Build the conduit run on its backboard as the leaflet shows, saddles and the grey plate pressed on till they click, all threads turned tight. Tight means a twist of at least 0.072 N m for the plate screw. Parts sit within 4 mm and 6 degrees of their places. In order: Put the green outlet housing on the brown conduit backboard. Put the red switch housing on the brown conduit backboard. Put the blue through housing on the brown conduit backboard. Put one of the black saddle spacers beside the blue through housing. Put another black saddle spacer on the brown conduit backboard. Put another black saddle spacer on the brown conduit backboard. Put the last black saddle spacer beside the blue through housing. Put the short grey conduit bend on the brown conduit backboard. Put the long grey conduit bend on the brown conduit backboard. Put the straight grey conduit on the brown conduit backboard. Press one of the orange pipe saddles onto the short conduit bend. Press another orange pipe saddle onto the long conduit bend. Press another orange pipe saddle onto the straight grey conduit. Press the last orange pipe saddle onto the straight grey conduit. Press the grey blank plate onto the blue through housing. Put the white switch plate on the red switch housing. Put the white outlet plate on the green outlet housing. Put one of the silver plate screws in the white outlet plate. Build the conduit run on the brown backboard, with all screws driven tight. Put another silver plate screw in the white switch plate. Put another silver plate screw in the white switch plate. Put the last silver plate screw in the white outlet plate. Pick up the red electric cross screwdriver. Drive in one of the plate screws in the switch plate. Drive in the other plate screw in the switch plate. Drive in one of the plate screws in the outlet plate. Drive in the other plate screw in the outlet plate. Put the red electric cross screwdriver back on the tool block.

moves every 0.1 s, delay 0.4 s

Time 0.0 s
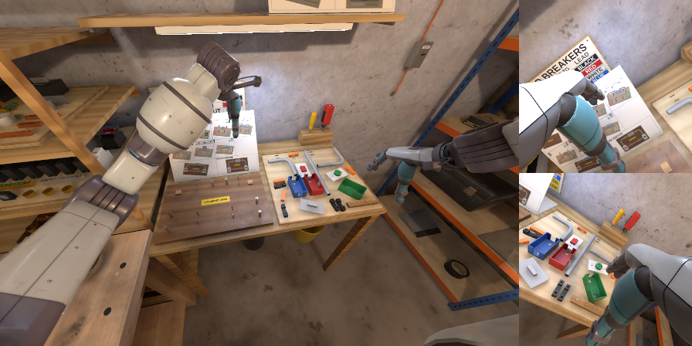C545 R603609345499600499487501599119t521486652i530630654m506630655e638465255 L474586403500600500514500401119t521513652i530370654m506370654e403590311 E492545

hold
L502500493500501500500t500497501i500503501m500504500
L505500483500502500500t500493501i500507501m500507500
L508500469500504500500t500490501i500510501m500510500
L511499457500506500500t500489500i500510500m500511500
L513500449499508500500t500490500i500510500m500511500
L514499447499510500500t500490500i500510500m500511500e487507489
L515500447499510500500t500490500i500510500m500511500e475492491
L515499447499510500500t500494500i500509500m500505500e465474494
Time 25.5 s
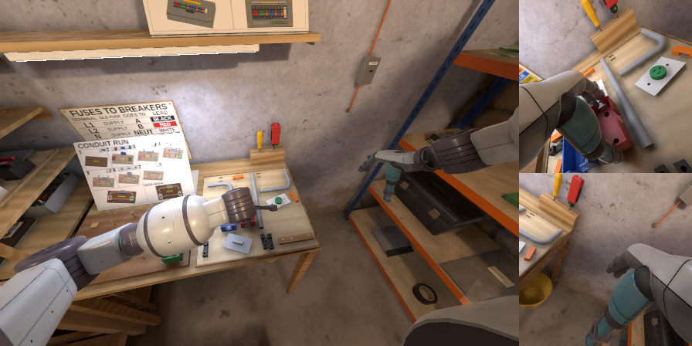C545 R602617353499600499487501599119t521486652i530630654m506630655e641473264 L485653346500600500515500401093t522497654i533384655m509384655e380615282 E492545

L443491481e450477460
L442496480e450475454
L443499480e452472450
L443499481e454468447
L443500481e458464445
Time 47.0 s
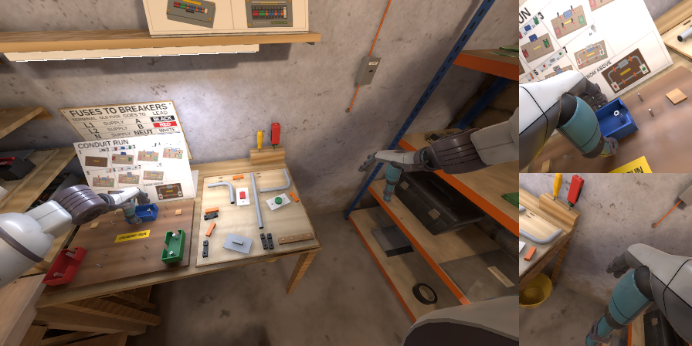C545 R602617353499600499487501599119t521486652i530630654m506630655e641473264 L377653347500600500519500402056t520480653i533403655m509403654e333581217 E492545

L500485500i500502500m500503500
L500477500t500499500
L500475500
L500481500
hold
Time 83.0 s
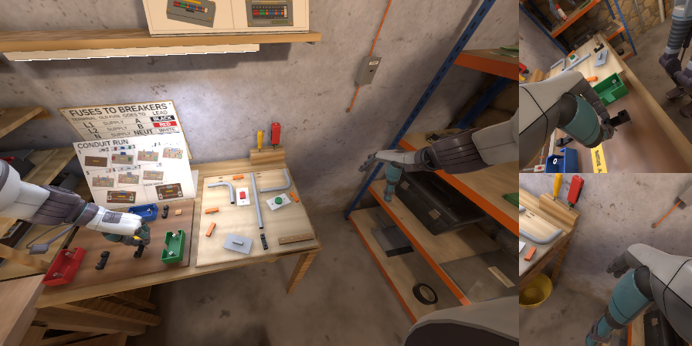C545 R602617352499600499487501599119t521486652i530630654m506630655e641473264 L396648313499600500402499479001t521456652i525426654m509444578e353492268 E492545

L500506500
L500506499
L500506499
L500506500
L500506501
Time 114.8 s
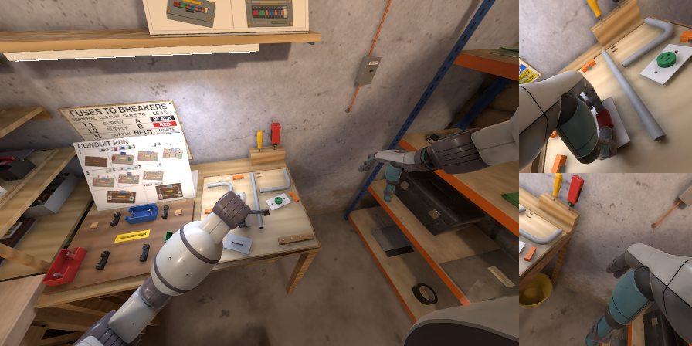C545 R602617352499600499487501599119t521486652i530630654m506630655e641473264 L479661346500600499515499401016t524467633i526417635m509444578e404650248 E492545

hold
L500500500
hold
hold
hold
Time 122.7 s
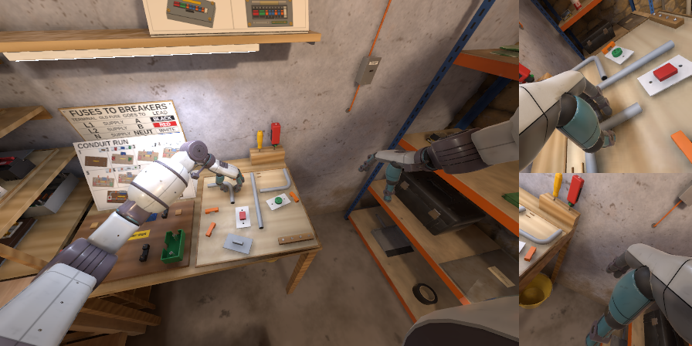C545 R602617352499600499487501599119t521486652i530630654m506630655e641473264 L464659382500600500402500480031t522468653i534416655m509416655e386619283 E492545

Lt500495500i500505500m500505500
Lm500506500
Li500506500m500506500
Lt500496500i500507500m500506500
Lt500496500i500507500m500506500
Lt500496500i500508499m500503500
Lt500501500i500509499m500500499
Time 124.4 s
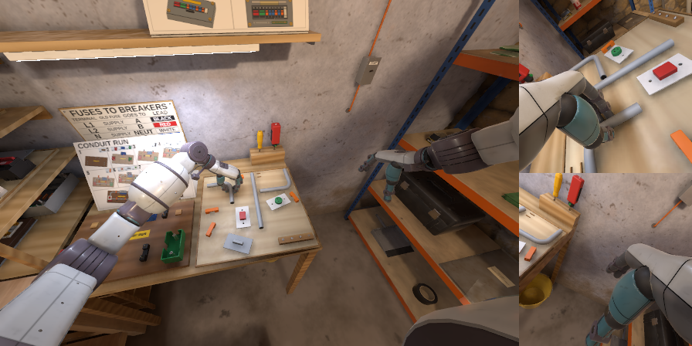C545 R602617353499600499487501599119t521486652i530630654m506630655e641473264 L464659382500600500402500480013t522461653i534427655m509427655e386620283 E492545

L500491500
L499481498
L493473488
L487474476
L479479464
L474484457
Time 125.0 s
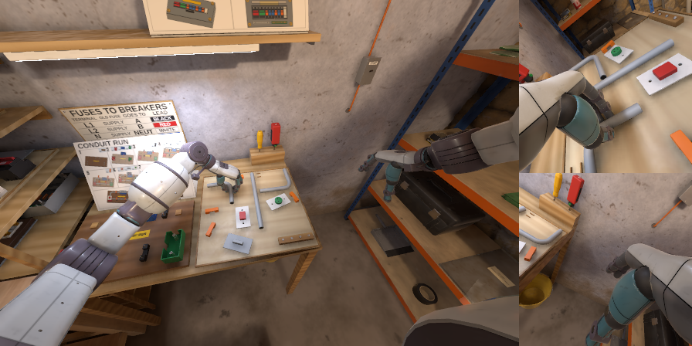C545 R602617352499600499487501599119t521486652i530630654m506630655e641473264 L464659382499600500402500480013t521461653i534427655m510427655e386619283 E492545

L469490454
L467493456499501499500
L463495460
L459497464
L455497470
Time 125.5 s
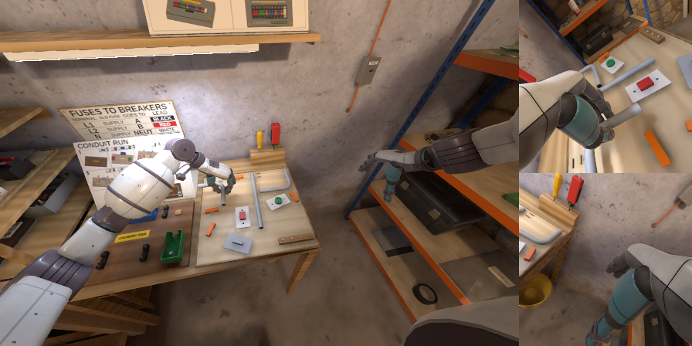C545 R602617353499600499487501599119t521486652i530630654m506630655e641473264 L456647369499600501402500480013t521461653i534427655m510427655e375617274 E492545

L452497474
L451497478
L453499481
L463500486
L474501491
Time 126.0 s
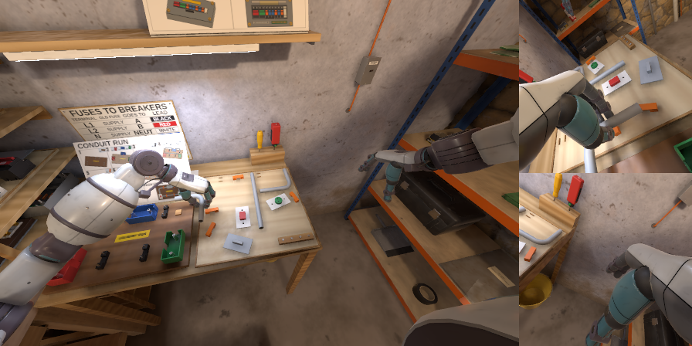C545 R602617353499600499487501599119t521486652i530630654m506630655e641473264 L437645350500600501402500481013t521461653i534427655m510427655e357612253 E492545

L487501496
L495501499
hold
hold
Lt504468488i498514495
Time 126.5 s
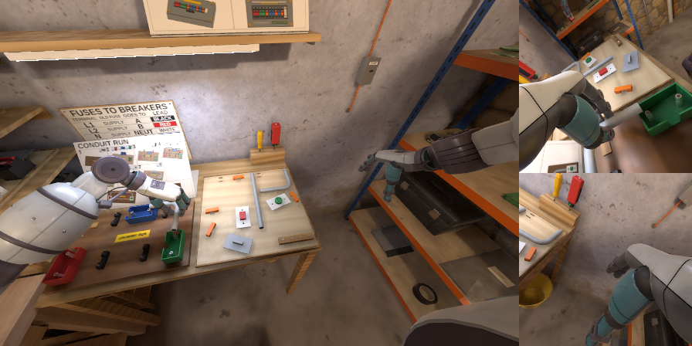C545 R602617353499600499487501599119t521486652i530630654m506630655e641473264 L417644341500600501402501481013t521461653i534427655m510427655e347604239 E492545

L501501500
L501503501
L502504502501500500500
L502505502
L502505501
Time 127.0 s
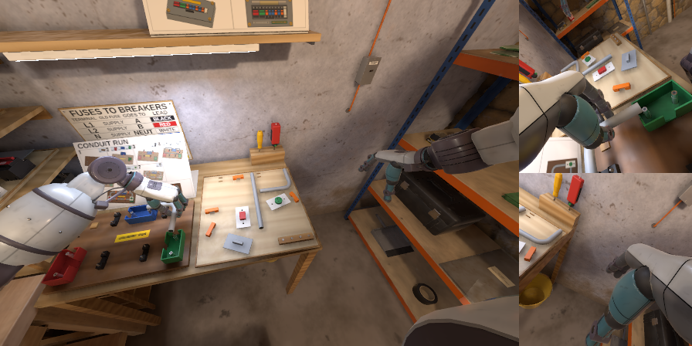C545 R602617352499600499487501599119t521486652i530630654m506630655e641473264 L416644341500600500402500481013t521461653i534427655m510427655e346604238 E492545

L501506500
L500506500
L499506500
L499506500
L500506499
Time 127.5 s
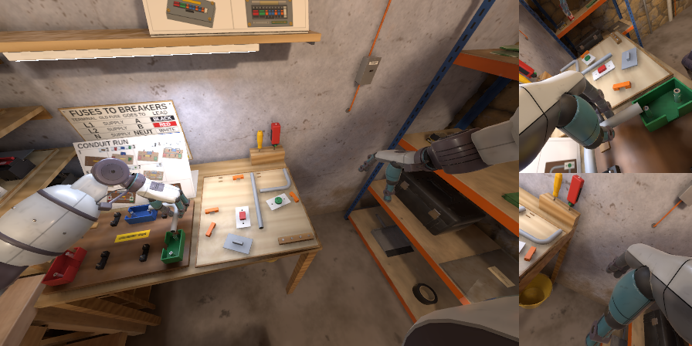C545 R602617352499600499487501599119t521486652i530630654m506630655e641473264 L417646341500600501402500481013t522460653i534427655m510427655e347605238 E492545

L500506499
L500506500
L500506500
L500506500
L500506500
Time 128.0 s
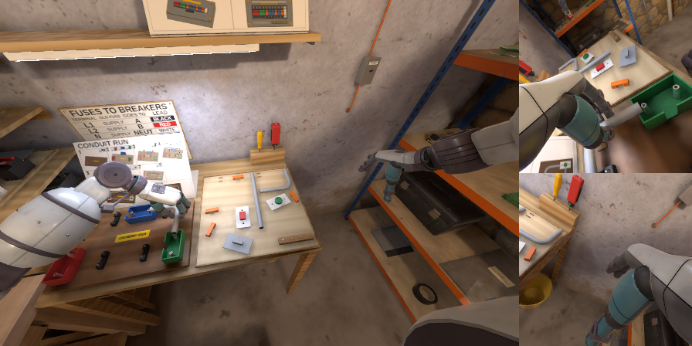C545 R602617352499600499487501599119t521486652i530630654m506630655e641473264 L417649341500600501402500481013t522460653i534427655m510427655e347606238 E492545

L500506500
L500506500
L500506500
L500506500
L500505499
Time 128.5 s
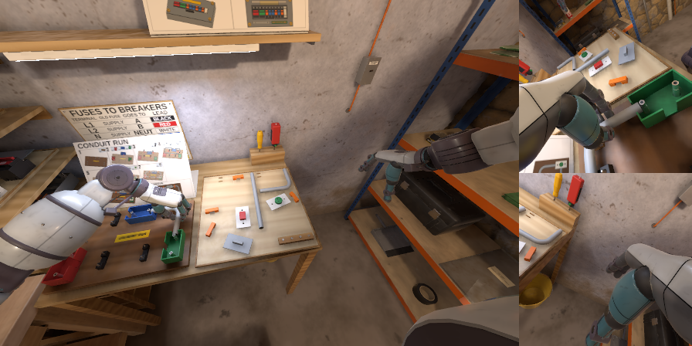C545 R602617352499600499487501599119t521486652i530630654m506630655e641473264 L417652341500600501402500481013t522460653i534427655m510427655e348607237 E492545

hold
hold
hold
L500500500
hold
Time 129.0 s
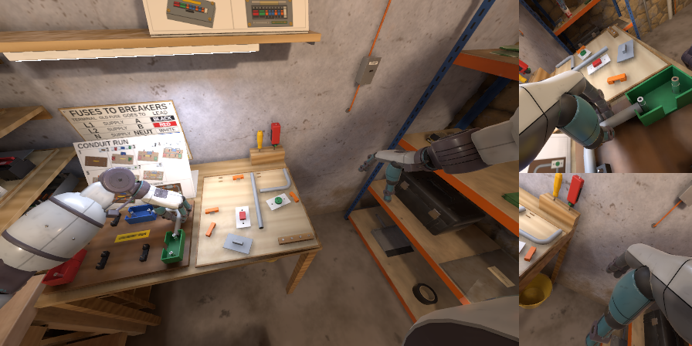C545 R602617353499600499487501599119t521486652i530630654m506630655e641473264 L416655341500600501402500481013t522460653i534427655m510427655e348608237 E492545

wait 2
Lt504469488m498514494
L500501500t502485496i498507498m499507498
Lt500501500i500499500m501500500
Lm501500500
Lm500499500
Lt500500499i500499500
Lt500501500m500498500
Lt500504500i500494500m500494499
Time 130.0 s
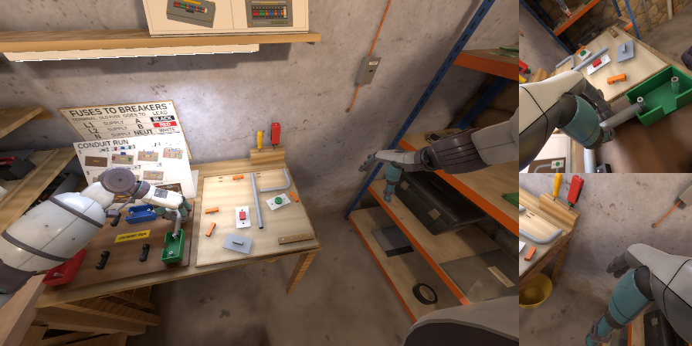C545 R602617353499600499487501599119t521486652i530630654m506630655e641473264 L416655341500600501402500481016t522462654i534426655m510426655e348608237 E492545

Lt500508500i500491500m500490499
Lt500506500i499492500m499493500
Lt500502500
Lt500499500
hold
L500493500t500499500
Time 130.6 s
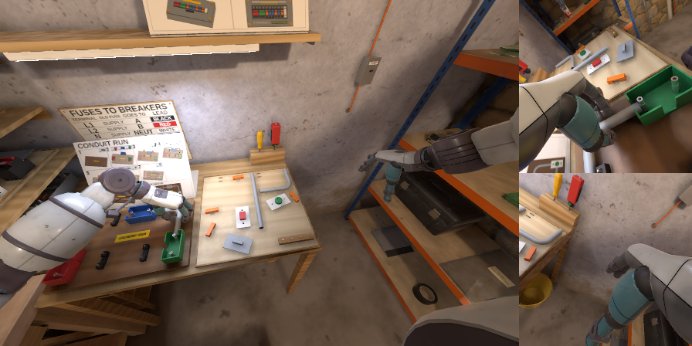C545 R602617352499600499487501599119t521486652i530630654m506630655e641473264 L416655341500600501402500481030t521468653i534418655m510417654e348608237 E492545

L500483500
L510475506
L526476513
L541482521
L549489525
L553495527
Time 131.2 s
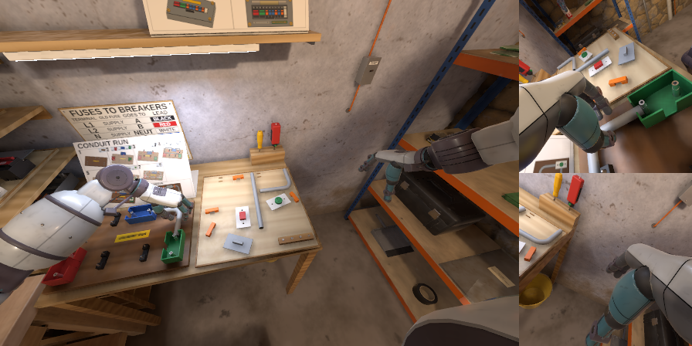C545 R602617352499600499487501599119t521486652i530630654m506630655e641473264 L417651341500600501402500481032t522468653i534416655m509416655e348607237 E492545

L554498527
L553499526
L553499526501501500500
L553500526
L553500526
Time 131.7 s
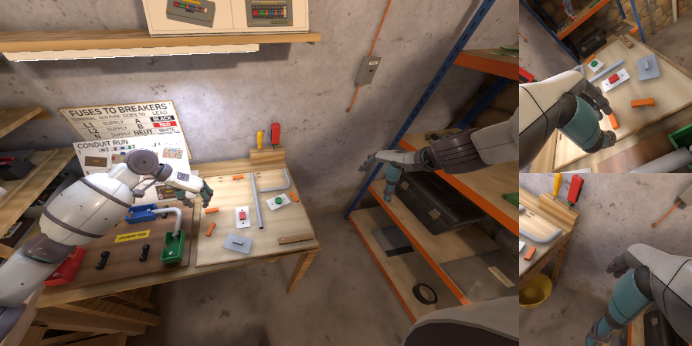C545 R602617352500600499487501599119t521486652i530630654m506630655e641473264 L438644352500600501402500481032t522468653i534416655m509416655e357612253 E492545

L553500526
L553500526
L553500526500501500500
L553500526
L553500527
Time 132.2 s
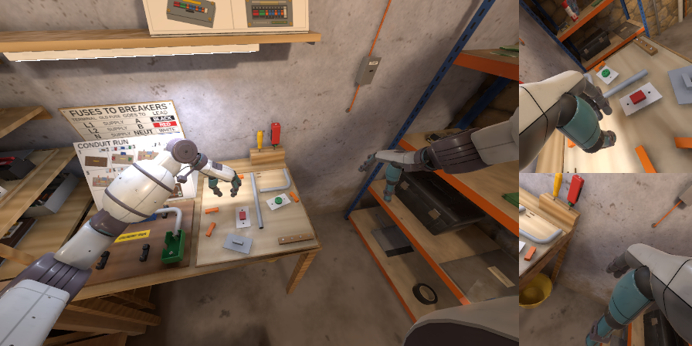C545 R602617352500600499487501599119t521486652i530630654m506630655e641473264 L465644365500600501402500482032t522468653i534416655m509416655e376618274 E492545

L553500526
L553500526
L553500526
L553501526
L552501527501501500500
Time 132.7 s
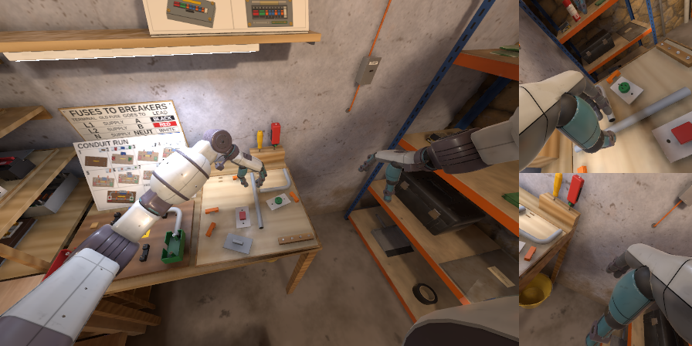C545 R602617352500600499487501599119t521486652i530630654m506630655e641473264 L492644379500600500401499483032t522468653i534416655m509416655e397618292 E492545

L552504526
L551505526
L542509521
L528512514
L513511508
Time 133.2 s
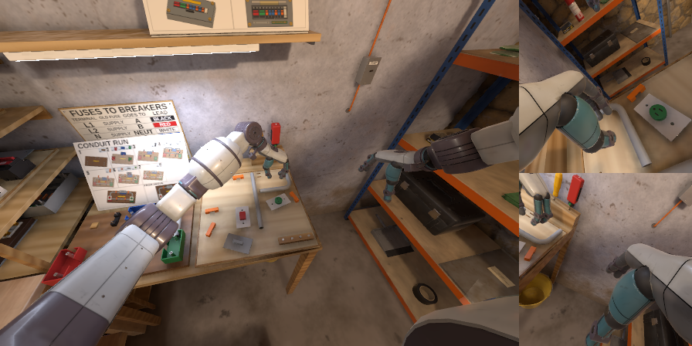C545 R602617352500600499487501599119t521486652i530630654m506630655e641473264 L519644392499600499401499484032t522468653i534416655m509416655e422614306 E492545

L504506503
hold
hold
hold
L500507500
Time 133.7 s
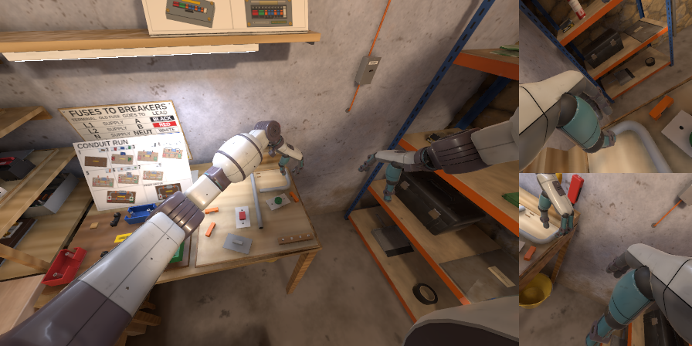C545 R602617352499600499487501599119t521486652i530630654m506630655e641473264 L534649400499600499401499484032t522468653i534416655m509416655e440609312 E492545

L500515500
L500521499
L500521500
L499519500
L500516500
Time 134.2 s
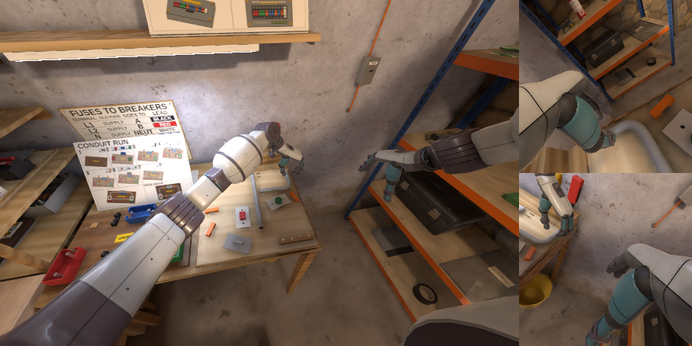C545 R602617353499600499487501599119t521486652i530630654m506630655e641473264 L535651400499600500401500484032t522468653i534416655m509416655e440610312 E492545

L500509500
L499506500500499500500
Li500499500m500499500
Lm501499500
hold
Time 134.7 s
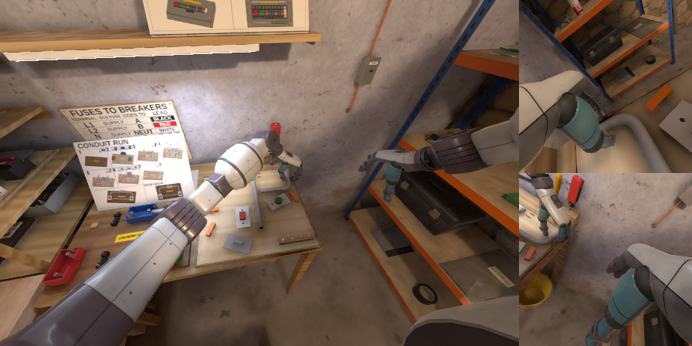C545 R602617353499600499487501599119t521486652i530630654m506630655e641473264 L535659400500600500401500484031t522468653i533417655m509417655e442613310 E492545

Lt500496500i500503500m500503500
Lt500495500i500504500m500505500
Lt500495500
Lt500495500i500504500m500505500
Lt500495500i500504500m500505500
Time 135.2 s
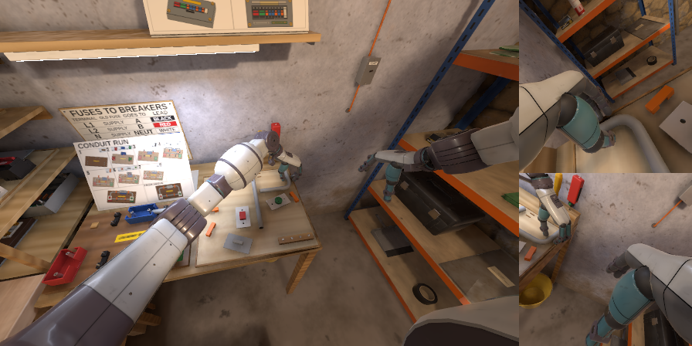C545 R602617353499600499487501599119t521486652i530630654m506630655e641473265 L535659400501600500401501483030t522468653i533417654m509417654e442613310 E492545

Lt500495500i500505500m500505500
Lt500498500i500506500m500505500
Lt500501500i500506500m500499500
Li500507499m500499499
Li500508499
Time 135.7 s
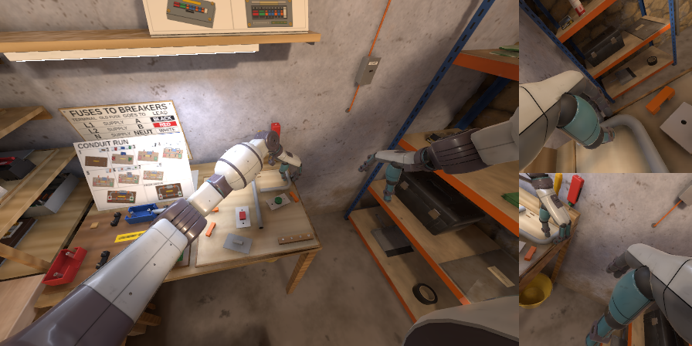C545 R602617353499600499487501599119t521486652i530630654m506630655e641473265 L535659400501600500402501483019t522461654i533419655m509424655e442613310 E492545

Li500508499
Li500507499
Lt500491498i499503499m500502500
Lt501480494i498508497m499507497
Lt503470489i497513495m499512495
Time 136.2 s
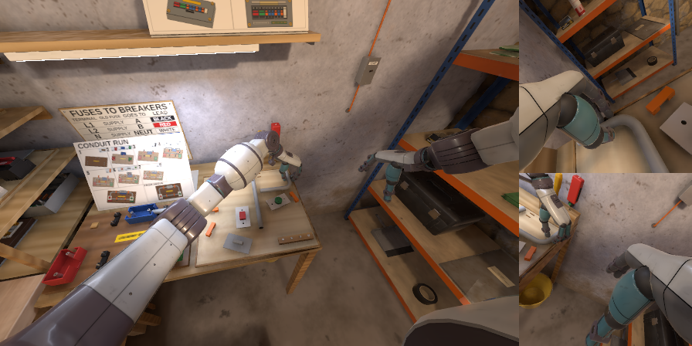C545 R602617353499600499487501599119t521486652i530630654m506630655e641473265 L535659400501600500402501483017t522462654i534425655m509424654e442613310 E492545

Lt503469488i497515494m499513494
Li497516494
hold
Lt504470489
hold
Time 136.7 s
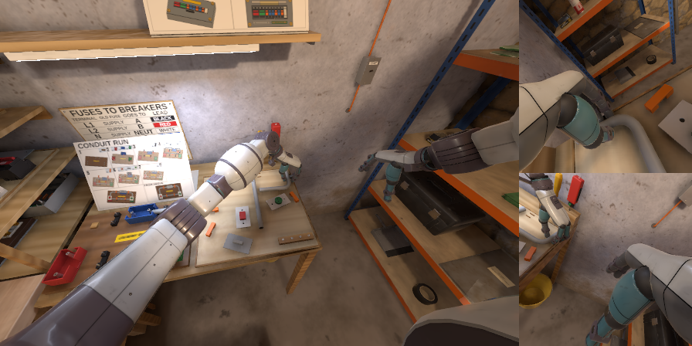C545 R602617353499600499487501599119t521486652i530630654m506630655e641473264 L535660400500600500401500483013t521459653i534426655m509425654e442613310 E492545

hold
L499491501
L498479500
L492466498500498500500e484491504
L483464493500494500500
L468470488500488500500
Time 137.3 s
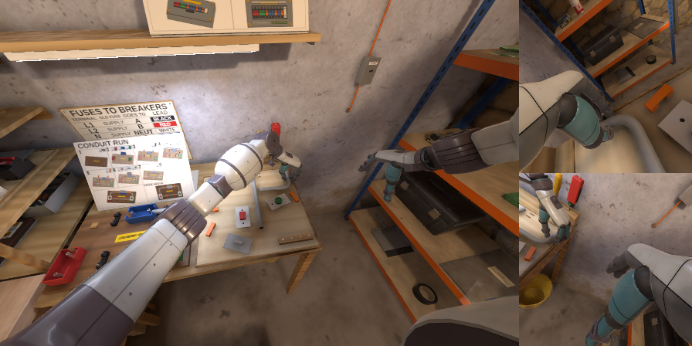C545 R602617353499600499487501599119t521486652i530630654m506630655e641473264 L535660400500600500401500483013t521459653i534426655m509425654e442613310 E492545

L457480484499484500500
L453489483499481500500
L456494484499480500500
L458499484499480500500
L458500484499480500500
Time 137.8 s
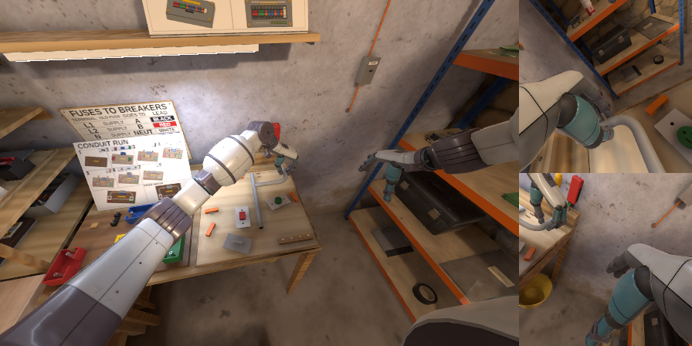C545 R602617353499600499487501599119t521486652i530630654m506630655e641473264 L526645397500600501404500472013t521459653i534426655m509425654e431612310 E492545

L458500484500480500500
L457500484500480500500
L457502483499480500500
L457501484499479501500
L458501484499479501500
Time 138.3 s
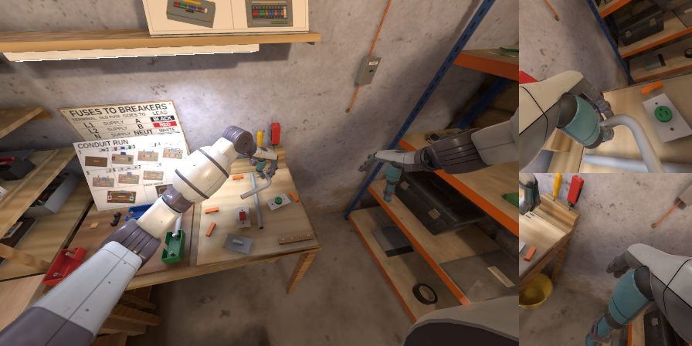C545 R602617353499600499487501599119t521486652i530630654m506630655e641473264 L504642388500600500420500440013t521459653i534426655m509425654e410620297 E492545

L458500484500480501500
L458501484500480501500
L458501484500480501500
L458501484499480500500
L457501484499480500500
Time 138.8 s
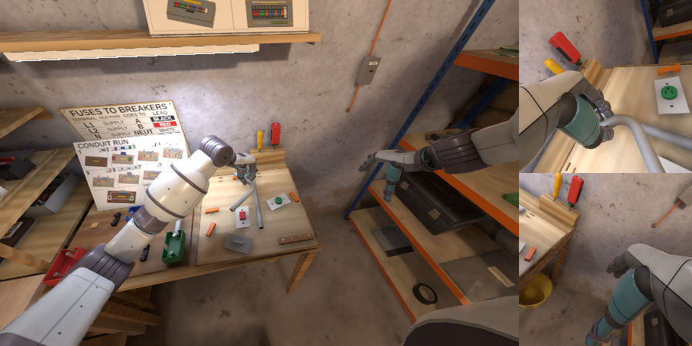C545 R602617353499600499487501599119t521486652i530630654m506630655e641473264 L482642380501600500446500416013t521459653i534426655m509425654e395626282 E492545

L457501485499479501500
L458501484499479501500
L458500484499480501500
L458500484500480501500e484500478
L458501485500480501500e485499479
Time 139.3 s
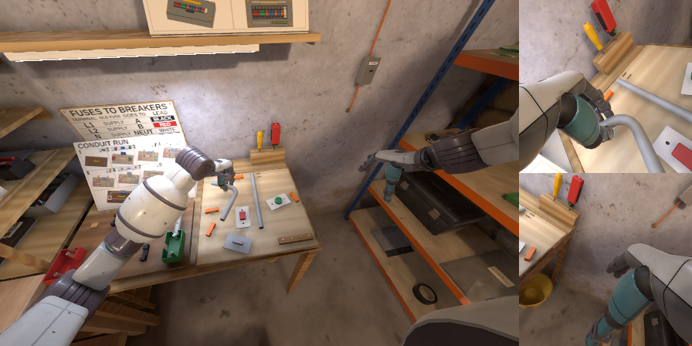C545 R602617353499600499487501599119t521486652i530630654m506630655e641473264 L460642372501600500479501402013t521459653i534426655m509425654e384630267 E492545

L457502484499479501500e487499479
L457501485499480501500
L458500484499480501500
L458501484499480501500
L457501484499479501500
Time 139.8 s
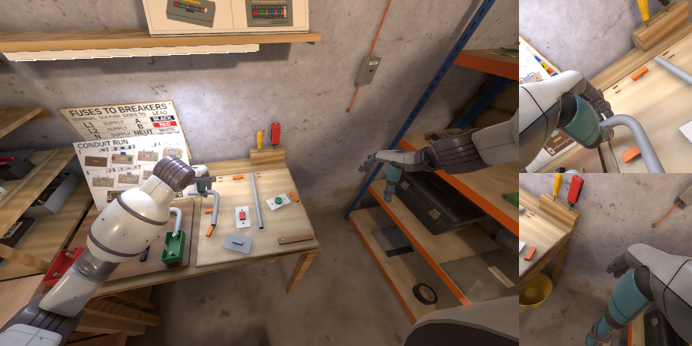C545 R602617352499600499487501599119t521486652i530630654m506630655e641473264 L439642364501600501515501401013t521459653i534426655m509425654e376631255 E492545

L457501485499479501500
L458501484499479501500
L458501485499480501500e492497486
L458502484499480501500e491496486
L457501485499480501500
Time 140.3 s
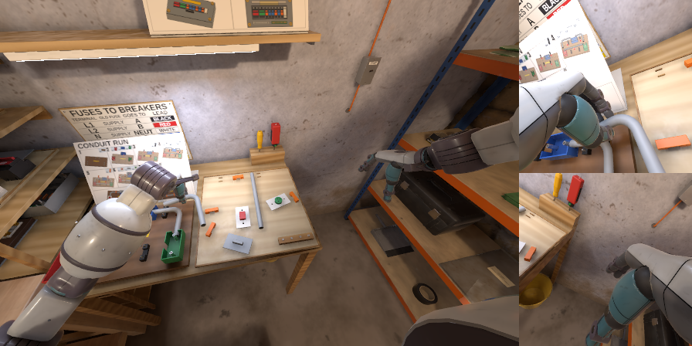C545 R602617353499600499487501599119t521486652i530630654m506630655e641473264 L417642356501600501549500413013t521459653i534426655m509425654e371631244 E492545

L457501484499479501500
L457500485499479501500
L457501484498479500500
L457501484498480500500e496498491
L457501484499480501500e495497492
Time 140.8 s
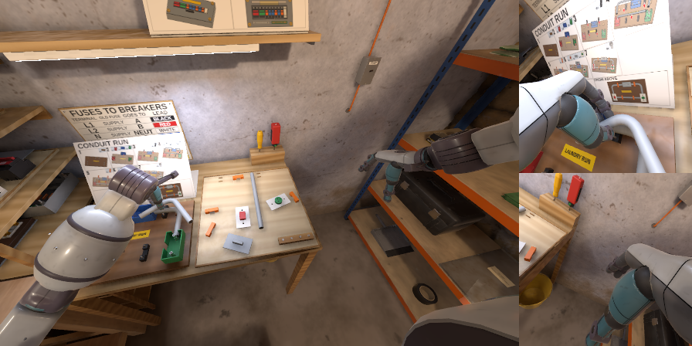C545 R602617352499600499487501599119t521486652i530630654m506630655e641473264 L396642348501600501576500435013t521459653i534426655m509425654e367630235 E492545

L457501485499479501500e496498493
L459502485499479501500e493495494
L463501487499482500500e474473494
L467502488499484500500e459456493
L465500488499484501500e458451493
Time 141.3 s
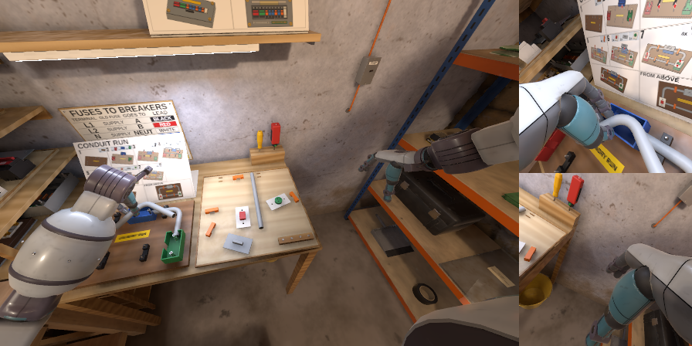C545 R602617352499600499487501599119t521486652i530630654m506630655e641473264 L374642340500600501594500466013t521459653i534426655m509425654e365629229 E492545

L460501485499483500500t505470489m499514494e466456491
L454499483499483500500e470458488
L450500481500485500500e475464483
L451502481500488500500e483474482
L461502485500492499500
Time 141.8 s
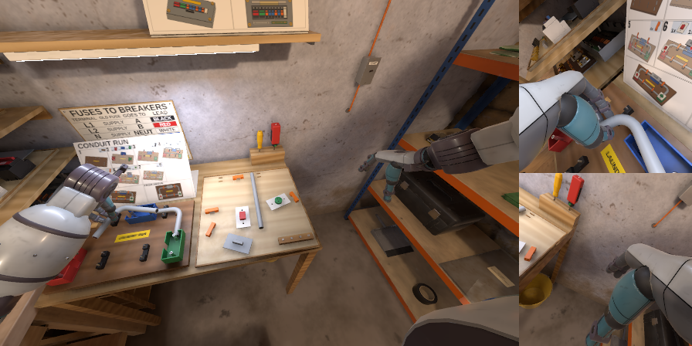C545 R602617353499600499487501599119t521486652i530630654m506630655e641473264 L356643334499600500600501497013t521459653i534426655m509425654e352616225 E492545

L474501490500496500500
L488502495
hold
hold
hold
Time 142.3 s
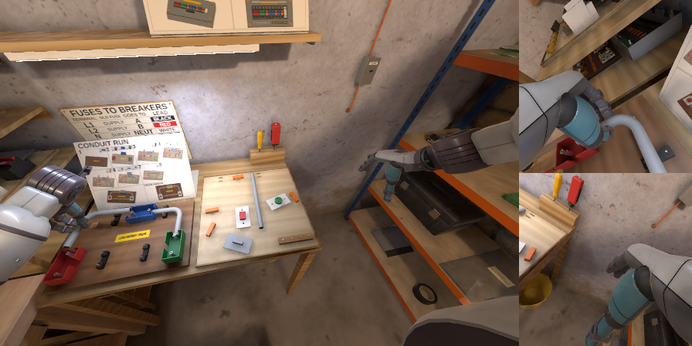C545 R602617353499600499487500599119t521486652i530630654m506630655e641473264 L333643326501600501598499518013t522459653i534426655m509425654e341600218 E492545

hold
L500501500499499501500
L500502501498498502500
L500503503498498502500
L500504503498498503500
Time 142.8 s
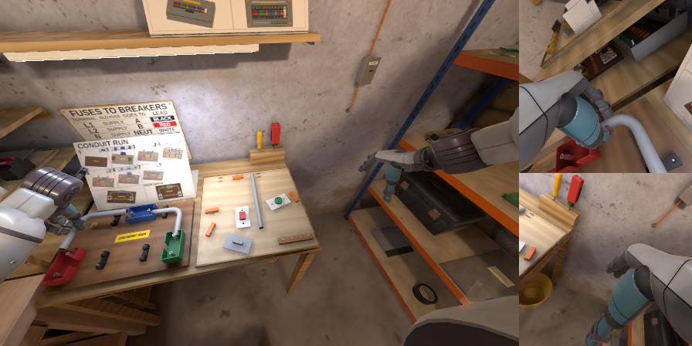C545 R602617353499600499487501599119t521486652i530630654m506630655e641473264 L331643325500600500598500518013t522459653i534426655m509425654e340599216 E492545

L500504502
L500505500499499501500
L499506499
L499507499
L500506500
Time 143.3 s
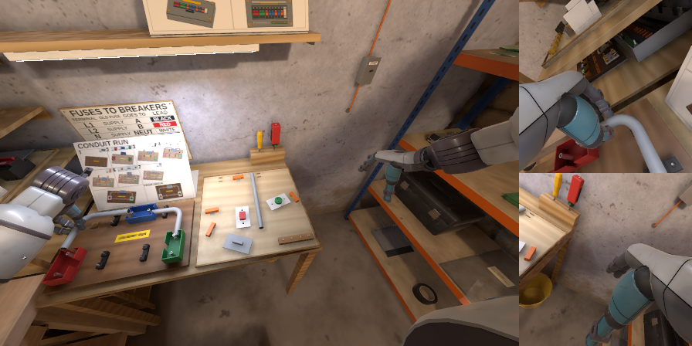C545 R602617353500600499487501599119t521486652i530630654m506630655e641473264 L331645325496600497598504521013t522459653i534426655m509425654e341601219 E492545

L501506500
L501506500
L501506500
L500506500
L500506500
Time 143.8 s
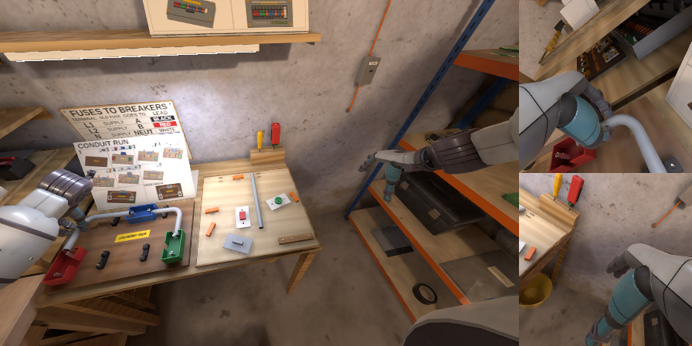C545 R602617353499600499487501599119t521486652i530630654m506630655e641473264 L331648325496600497597505522013t522459653i534426655m509425654e342602220 E492545

L500507500
L500506500
L500506500
L500506500
L500506500
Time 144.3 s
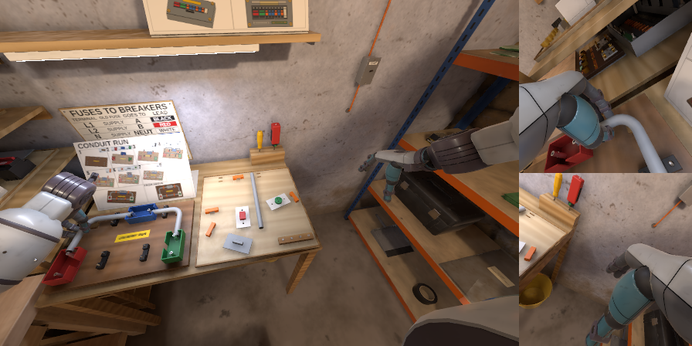C545 R602617353499600499487501599119t521486652i530630654m506630655e641473264 L331651325496600497598505522013t522459653i534426655m509425654e343604219 E492545

hold
hold
hold
Lt504478493i498512496m499510496
Lt501492498i499504499m500504499
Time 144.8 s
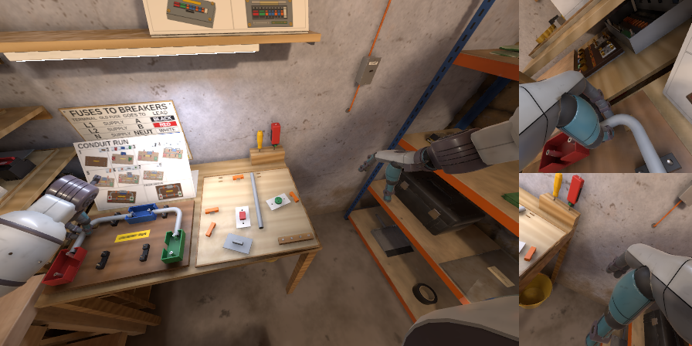C545 R602617353499600499487501599119t521486652i530630654m506630655e641473264 L331654325496600497597505522013t522459653i534426655m509425654e344605219 E492545

Lt500501500i500499500m500499500
hold
Li500499500
Lt500500499m500499500
Lt500502500i500497500m500497500
Lt500506500i500492499m500493500
Lt500507500i500491499m500493500
Lt500505500i500495500m500496500
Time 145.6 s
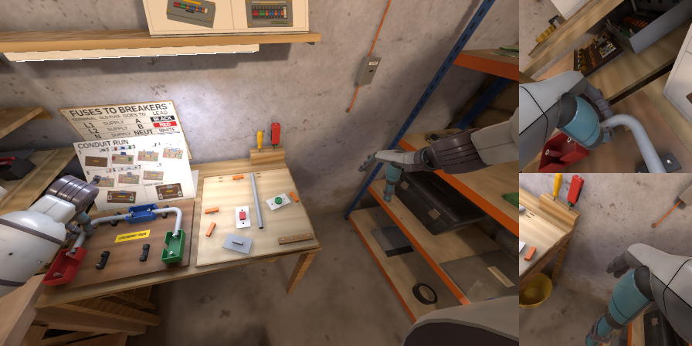C545 R602617353499600499487501599119t521486652i530630654m506630655e641473264 L331654325496600497597505522017t522461653i534424655m510423654e344605219 E492545

Lt500502500
hold
L500498500
L501489500
L503479501500501500500e494490501
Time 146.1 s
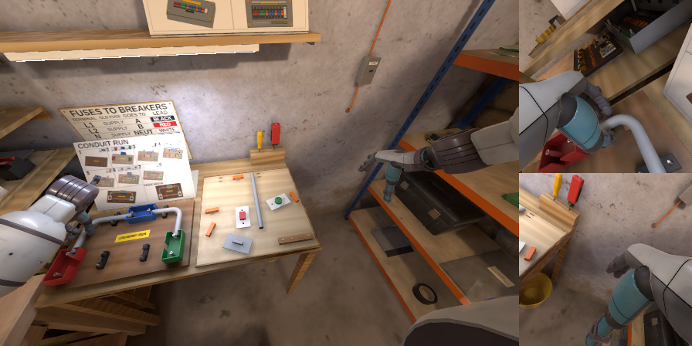C545 R602617353499600499487501599119t521486652i530630654m506630655e641473264 L331654325496600497597505522031t521468653i534416655m510416654e344605219 E492545

L516475504500506500500
L530478508500511500500
L538486510500515500500
L537492511500518499500
L535496510500520499500
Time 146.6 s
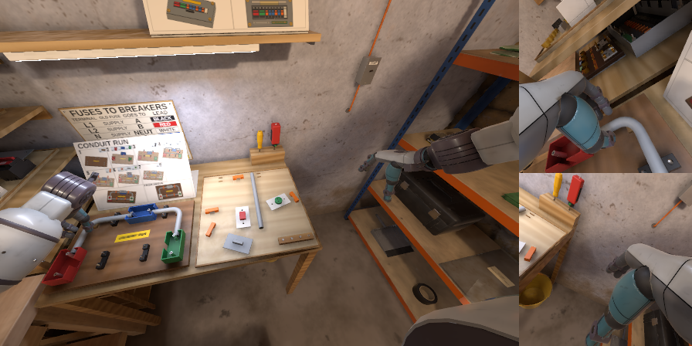C545 R602617353499600499487501599119t521486652i530630654m506630655e641473264 L332648325496600497598505521032t521468653i534416655m510416654e343603219 E492545

L533498509500520499500e497494499
L533499509500520499500e497494499
L533500510500520499500e497496500
L533501510500521499500
L533501510501520499500
